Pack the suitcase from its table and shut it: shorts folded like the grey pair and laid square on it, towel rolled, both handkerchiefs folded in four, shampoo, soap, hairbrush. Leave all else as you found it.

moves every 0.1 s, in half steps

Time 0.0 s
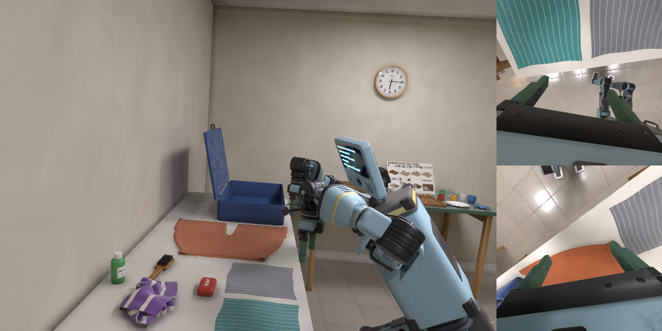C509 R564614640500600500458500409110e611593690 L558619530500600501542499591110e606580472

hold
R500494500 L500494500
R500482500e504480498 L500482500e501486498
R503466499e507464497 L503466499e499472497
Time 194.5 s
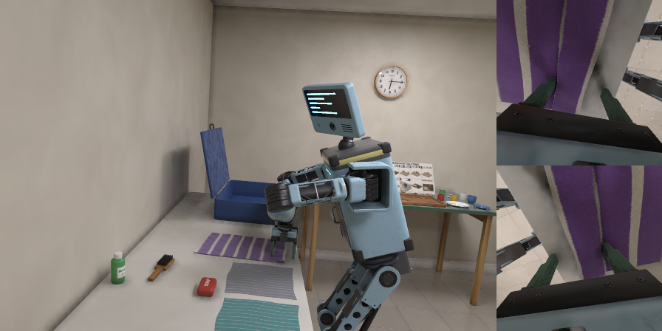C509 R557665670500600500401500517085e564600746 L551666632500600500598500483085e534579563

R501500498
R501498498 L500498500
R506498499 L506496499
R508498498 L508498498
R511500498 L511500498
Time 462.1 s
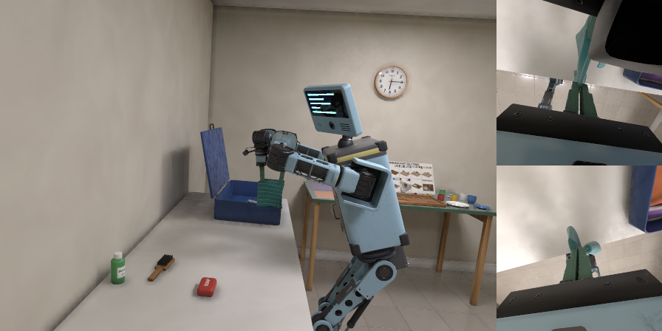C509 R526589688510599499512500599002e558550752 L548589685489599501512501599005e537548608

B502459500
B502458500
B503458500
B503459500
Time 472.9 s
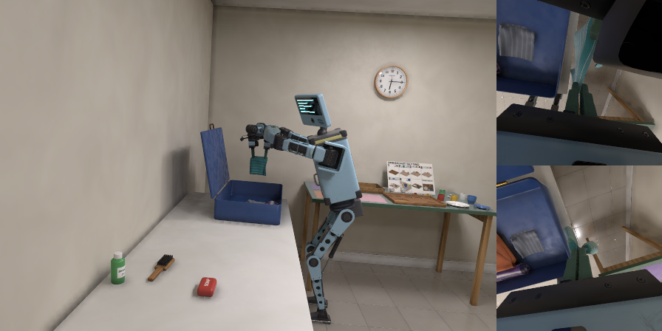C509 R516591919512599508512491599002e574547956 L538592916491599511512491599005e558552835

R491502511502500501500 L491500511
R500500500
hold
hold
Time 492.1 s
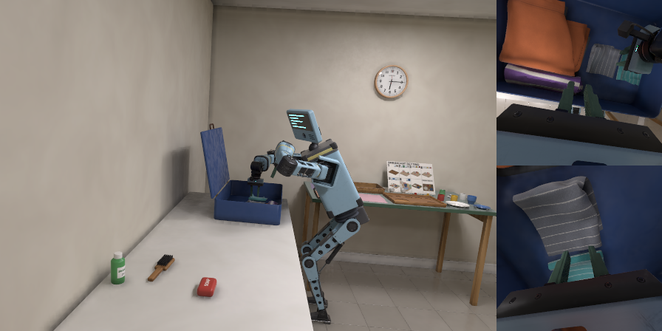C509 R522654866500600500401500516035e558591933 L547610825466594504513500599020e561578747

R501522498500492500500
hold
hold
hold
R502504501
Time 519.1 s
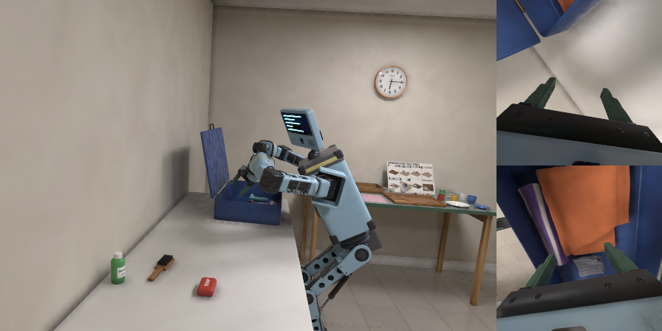C509 R523615799500600500401500511090e564573865 L490611718443582509552544426085e532579640

B502540500
B502541500
B502541499
B502541499
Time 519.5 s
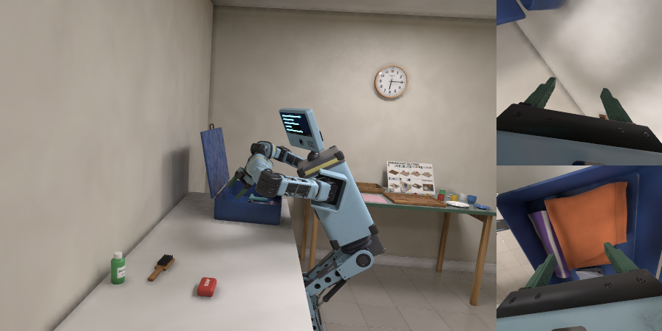C509 R519615782500600500401500511090e561573848 L487611701443582509552544426085e528579622

B501541500
B501541500
B502541499
B502541499
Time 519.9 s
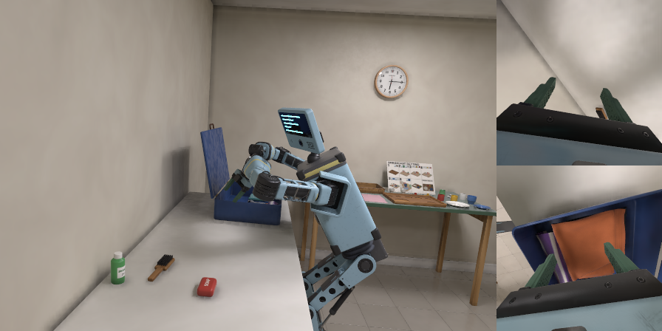C509 R516615764500600500401500511090e558573830 L484611683443582509551544426085e525579605

B502542499
B502542500
B502541500
B502540500
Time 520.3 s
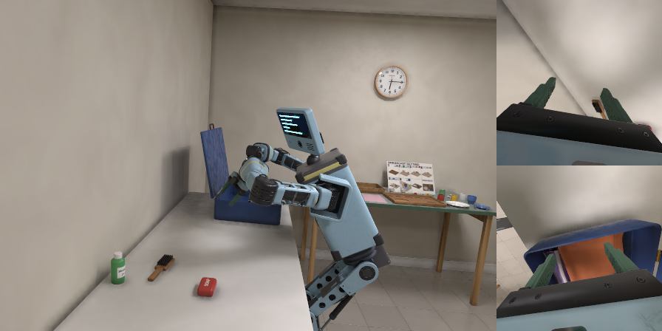C509 R513615746500600500401500511090e555573812 L480611665443582509551544426085e521579587

B502540499
B501541499
B501541499
B502540500
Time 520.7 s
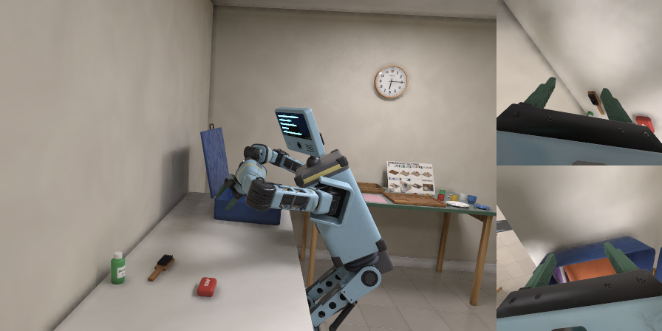C509 R510615729500600500401500511090e552573795 L477611648443582509551544426085e518579569

B502540500
B502539499
B502540499
B502539500
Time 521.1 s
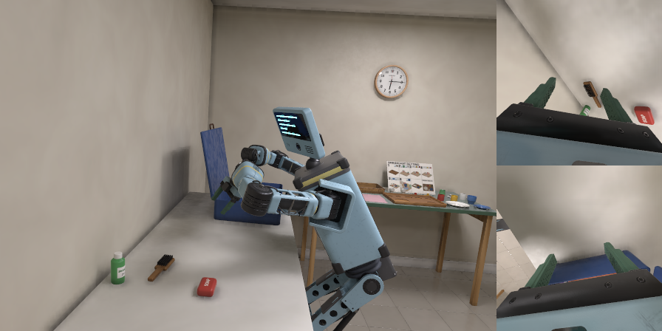C509 R506615712500600500401500511090e548573777 L473611631443582509551544426085e514579552

B501538500
B501537499
B502537499
B502537500
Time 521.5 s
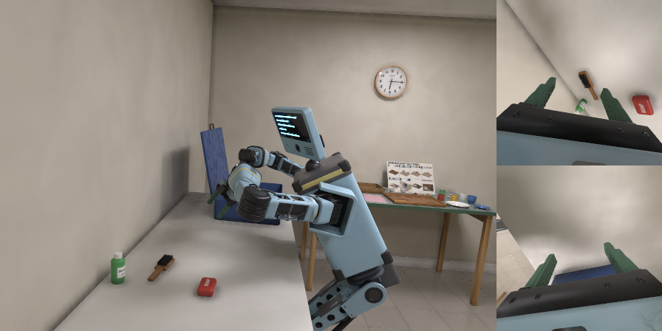C509 R503615696500600500401500511090e545573761 L470611615443582509551544426085e511579536

B501537500
B501536499
B502535499
B502535500
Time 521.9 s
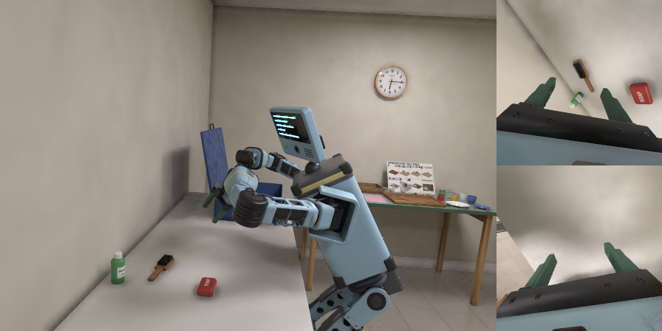C509 R500615680500600500401500512090e543573746 L467611600443582509551544426085e507579520

B502534500
B501534499
B501533499
B501532500
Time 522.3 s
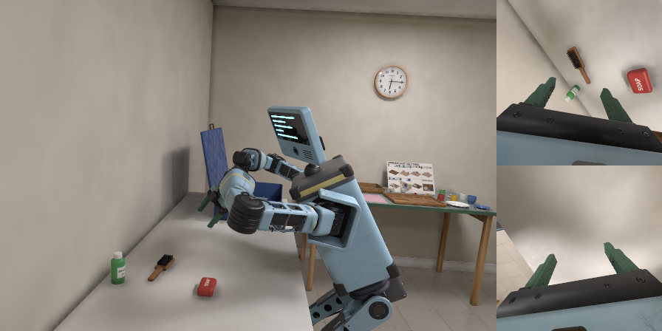C509 R498615668500600500401500512090e540573731 L465611587443582509551544426085e504579506

B501531500
B502531500
B502530499
B501529499
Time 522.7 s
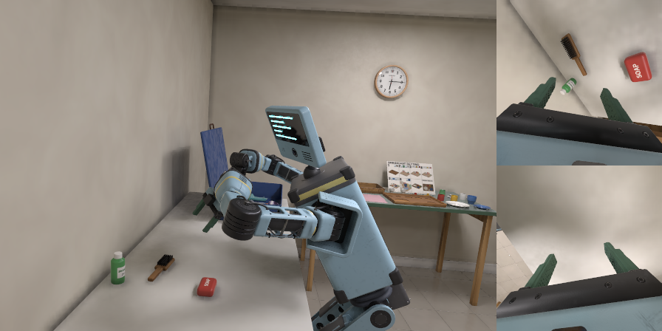C509 R495615653500600500401500512090e537573718 L461611573443582509551544426085e501579493

B501528500
B501527500
B501526500
B501525500
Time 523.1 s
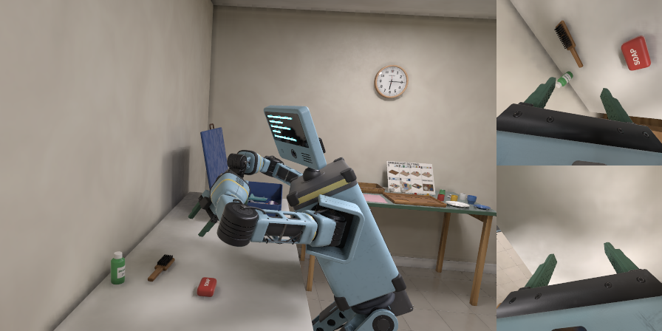C509 R493615643500600500401500512090e535573706 L459611563443582509551544426085e499579481

B501524500
B501524499
B501522499
B501521500
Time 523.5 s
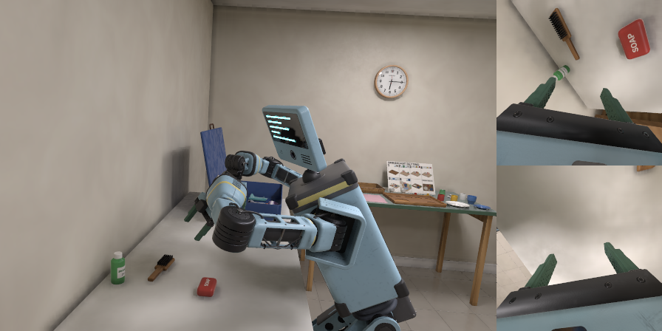C509 R491615632500600500401500512090e533573696 L457611551443582510551544426085e497579471

B501520500
B501519500
B501519500
B501517500
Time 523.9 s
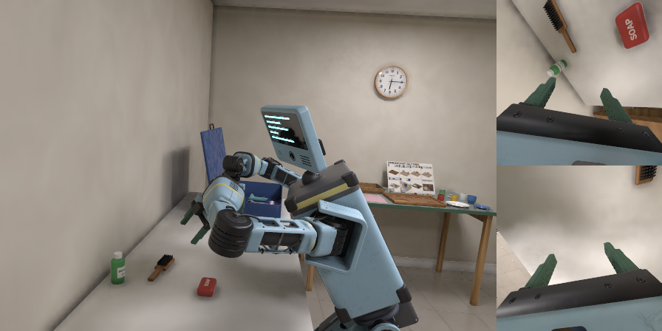C509 R489615624500600500401500512090e531573688 L455611543443582510551544426085e495579463

B501516499
B500515499
B500514500
B500513500
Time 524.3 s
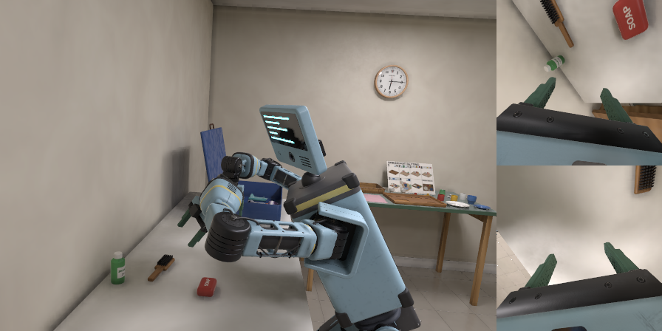C509 R488615617500600500401500512090e530573681 L454611537443582510551544426085e494579456

B501511500
B501510500
B501509500
B500508500
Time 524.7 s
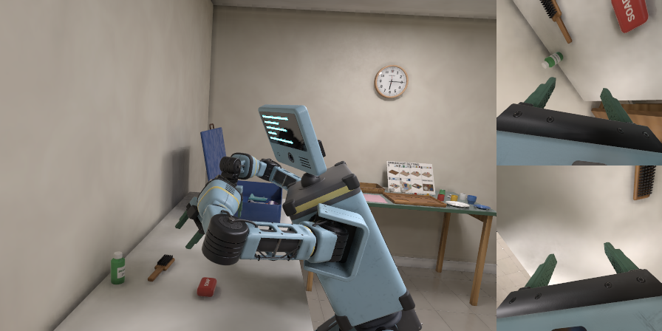C509 R487615613500600500401500512090e529573677 L453611533443582510550544426085e493579452

B500507500
B500506500
B500505500
B500504500
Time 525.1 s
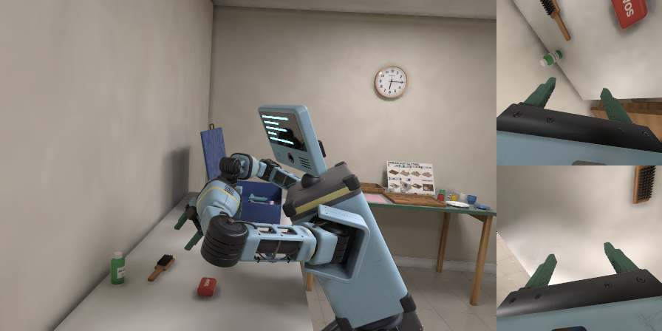C509 R486615611500600500401500512090e529573674 L453611531443582510550544426085e492579449

hold
hold
hold
L499502509496504502500
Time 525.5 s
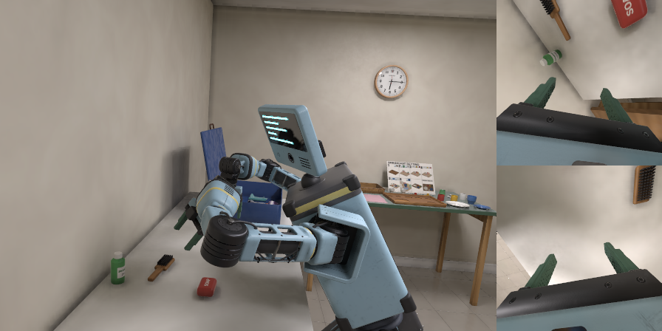C509 R486615611500600500401500512090e529573674 L453611531443582510550543425085e492579449

L499504516491510506500
L496506524487516508500
L493508532483522510500
L489512534482524512500
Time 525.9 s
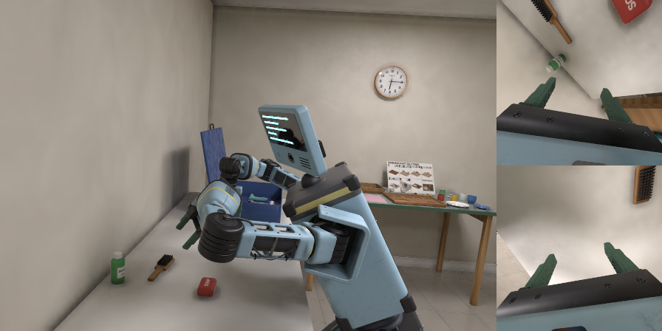C509 R486615611500600500401500512090e529573674 L452612536439579509536538415085e490578453

L485514533482524512500
L481516533482522512500
L479518532482524512500
L479520532481524511500
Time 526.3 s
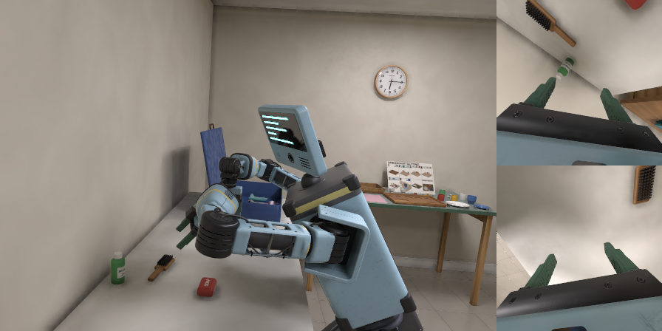C509 R486615611500600500401500512090e529573674 L447616543434574510517527405085e487579460

L476522529482522512500
L473522530484520513500
L471522526486518517500
L464524524487514523500
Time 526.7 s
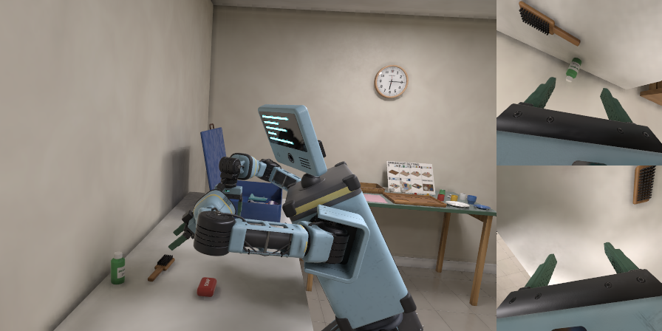C509 R486615611500600500401500512090e529573674 L441621550427567511500517401085e485580465

L459526525489510527500
L452528525490510529500e491518528
L446532526490510529500e492518530
L443534524490510529500
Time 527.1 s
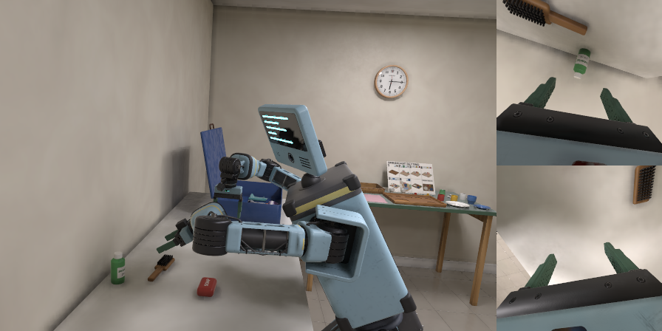C509 R486615611500600500401500512090e529573674 L430628556415551512490507401085e483584472

L443534524491510528500
L452532518492508523500
L463522512493504517500
L481510507499502509500
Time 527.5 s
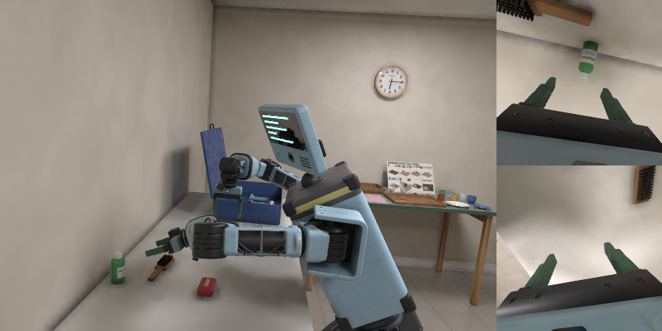C509 R486615611500600500401500512090e529573674 L421633559409538514485500401085e482590478

hold
L500500500500500500500
hold
L498502499
L491510496
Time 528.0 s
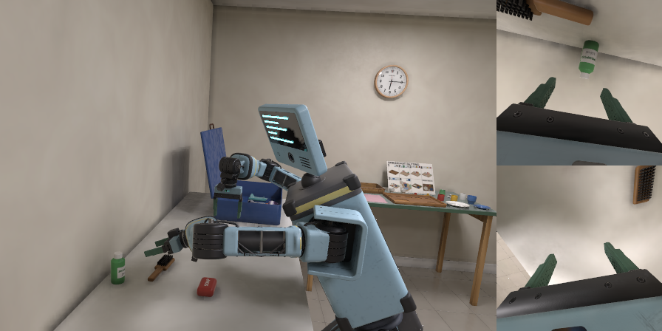C509 R486615611500600500401500512090e529573674 L420634559408538514485500401085e482591478

L481520492
L469532489
L460538488
L456542490
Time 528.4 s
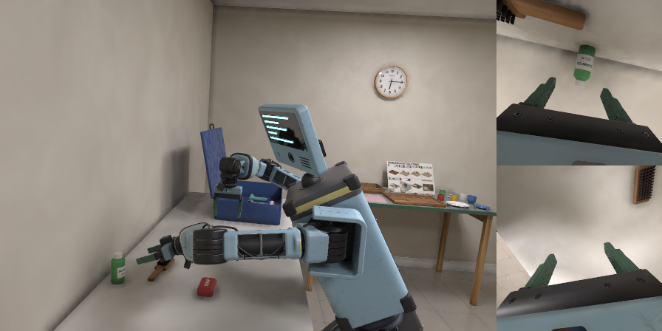C509 R486615611500600500401500512090e529573674 L413641557408538514485500401085e482595478

L456540494
L453540498
L452536499
L461528500
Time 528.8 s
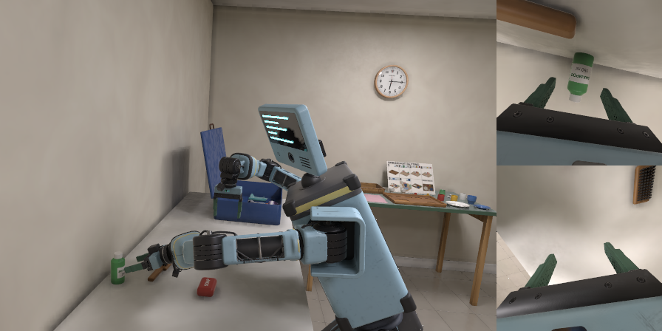C509 R486615611500600500401500512090e529573674 L404648557408538514485500401085e482600482

L473518501
L487510501
hold
hold
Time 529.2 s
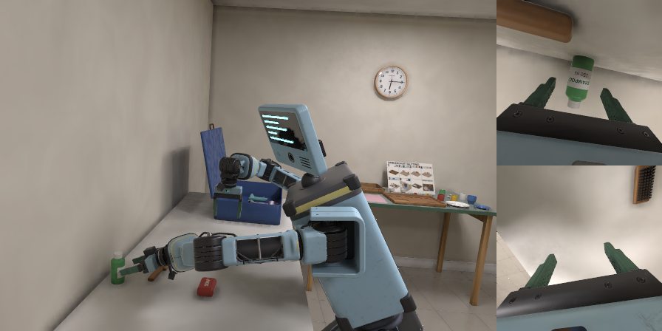C509 R486615611500600500401500512090e529573674 L400651557409538514484500401085e482602484

L490502501e498496506
L480506501e497500515
L472512505e500508522
L465516505e502514526
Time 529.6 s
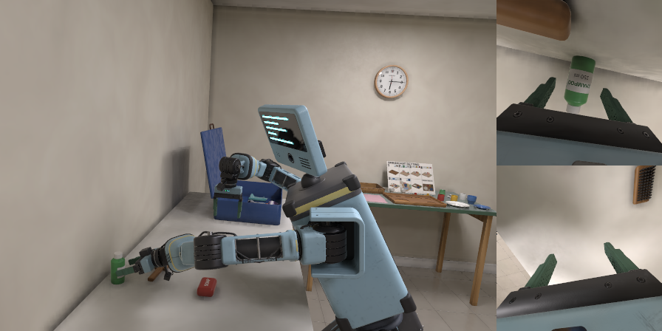C509 R486615611500600500401500512090e529573674 L396652558408538514485500401085e481603487

L462518506e502516533
L462518506
L471514504
L479510503
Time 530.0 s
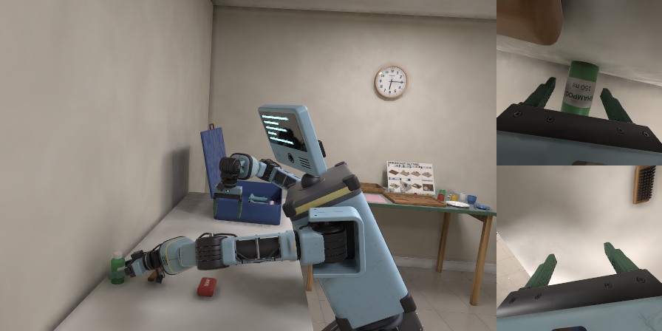C509 R486615611500600500401500512090e529573674 L388656559408538514485500401085e482606494

L489504502
L497502501
hold
hold
L498500499500500500495
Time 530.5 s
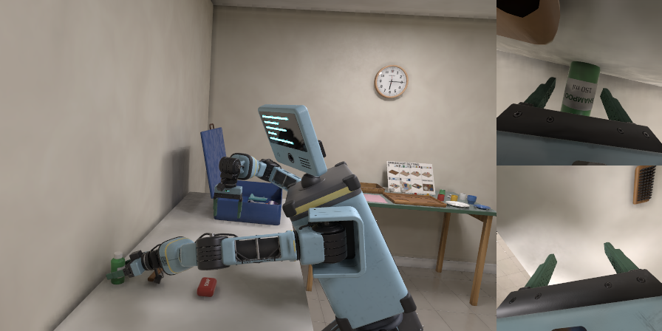C509 R486615611500600500401500512090e529573674 L387657559408538514485500401085e482607495

hold
L500500500500500500495
hold
L500500500500500500495
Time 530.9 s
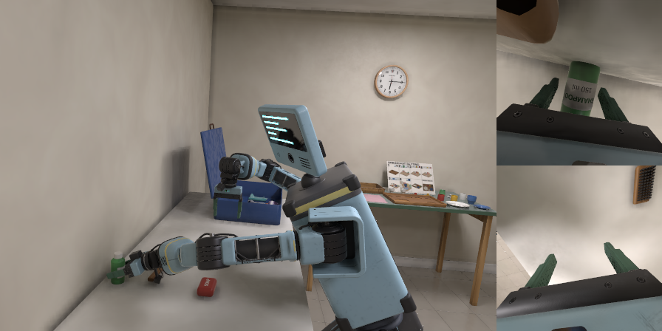C509 R486615611500600500401500512090e529573674 L387657559408538514484500401075e482607495

hold
L500500500500500500495
hold
L500500500500500500495
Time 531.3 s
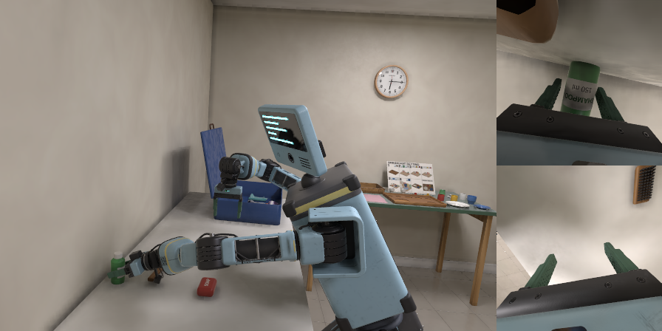C509 R486615611500600500401500512090e529573674 L387657559408538514484500401065e482607495

hold
L500500500500500500495
hold
L500500500500500500495
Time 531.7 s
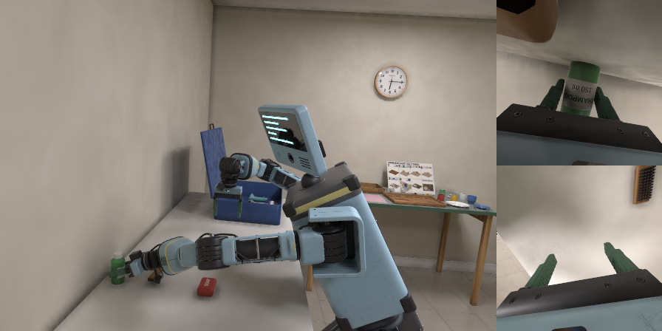C509 R486615611500600500401500512090e529573674 L387657559408538514484500401055e482607495

hold
L500500500500500500495
hold
L500500500500500500495
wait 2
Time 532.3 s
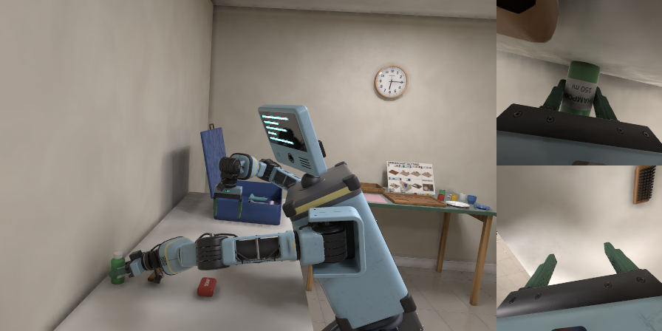C509 R486615611500600500401500512090e529573674 L387657559409538514484500401049e482607495

L504488501
L508474498
L508466498
L508466498
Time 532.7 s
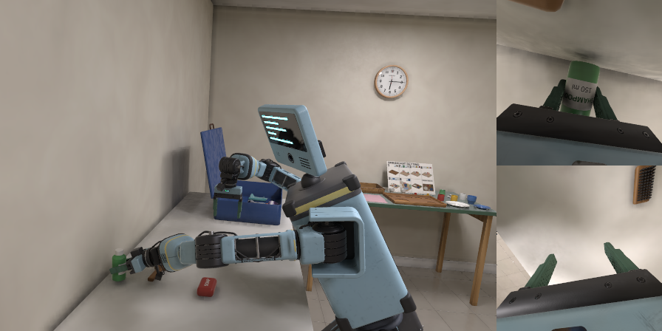C509 R486615611500600500401500512090e529573674 L388652559408538514485500401049e482604493

L510468499
L508470498
L504482501
hold
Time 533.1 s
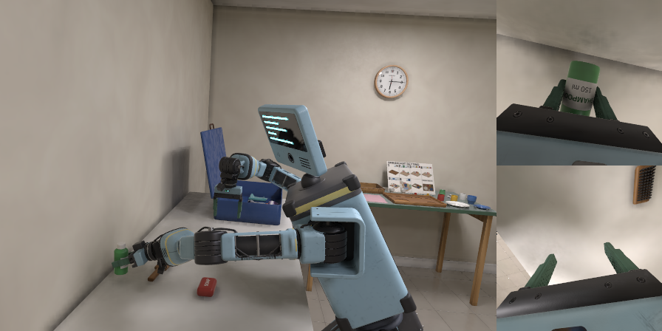C509 R486615610500600500401500512090e529573674 L390647559409538514485500401049e481601490

L500498500
L500498500
L501496498
R499500497 L510484492501500498500
R499502494 L522466481502498497500
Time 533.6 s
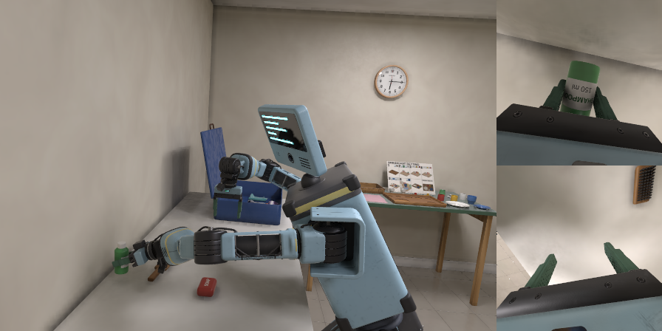C509 R486615610500600500401500512090e529573674 L391645558409538514484500401049e481599489

R499502490 L533448469504498493500e500454447
R498504484500498500500 L541438460506498492500e504446433
R499506480 L544436455504496491500e508446433
R498508477500498500500 L546444456505496489500
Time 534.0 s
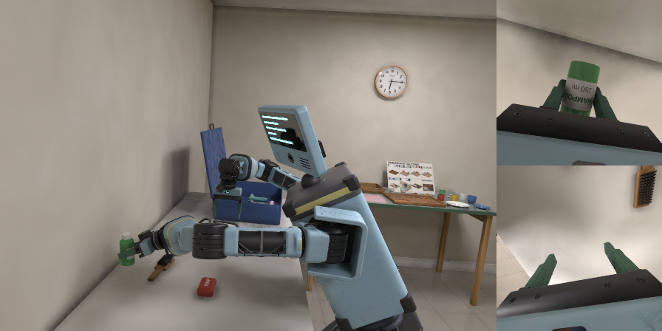C509 R486616607500600500401500511090e527574672 L399633550411543514487504401049e482589475

R497508476 L543448457507496490500
R495508472 L541456453508494488500
R494510469500498500500 L541464450513490485500
R493512464 L540470447515486481500
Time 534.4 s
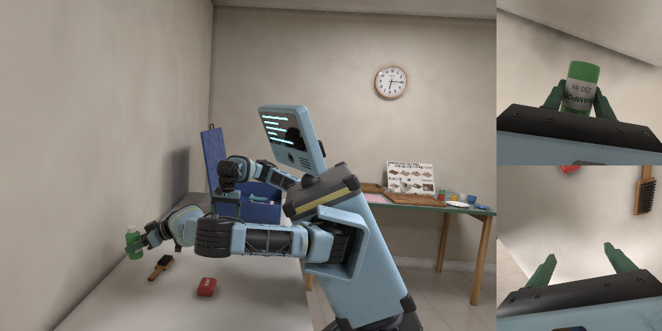C509 R485617602500600500401500511090e523574668 L407624541414549513491510401049e486582462

R490514457 L541470446518484481500
R487514451500498500500 L541472443519484479500
R488516446 L541476443519484479500
R486518445 L538478444516484480500e528482454
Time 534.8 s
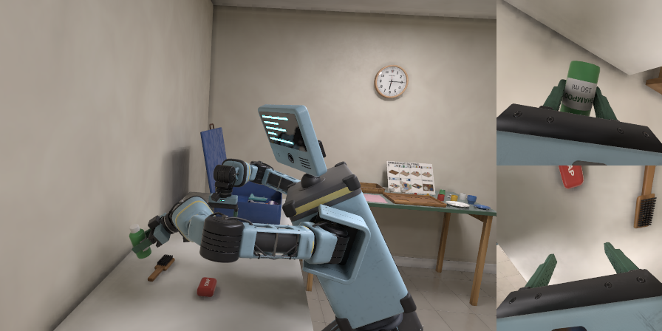C509 R482621591500600500400500509090e516575660 L417617527421561510507525403049e491579450

R486520445 L537480445516484480500e530482455
R486520445 L536482447518484481500
R486520445500498500500 L535484451518484481500
R487518448e478502457 L533486455518484481500
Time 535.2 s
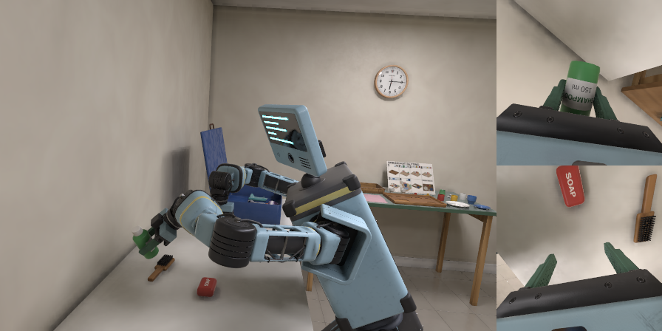C509 R479625579500600501400500509090e510576649 L425614516430570510522535409049e498576441

R489520452 L531488458518484481500
R490520454 L528490461518484481500
R488522456 L527494463518484481500
R488520456 L526490465518484483500
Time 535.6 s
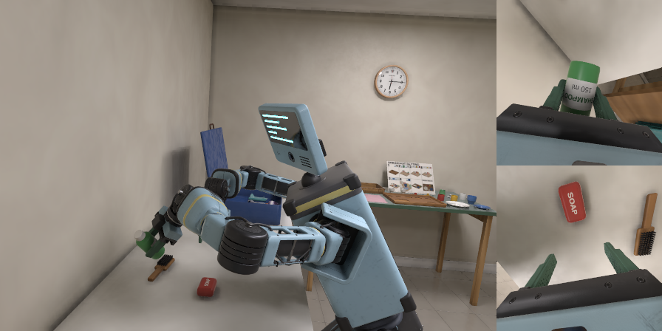C509 R477629570500600501400500508090e506578639 L430612508438578512537542417049e504576433

R491522456 L528490466518484483500
R491522456 L528490466518484483500
R490522457 L525492466518484483500
R489522459 L523494470518484483500
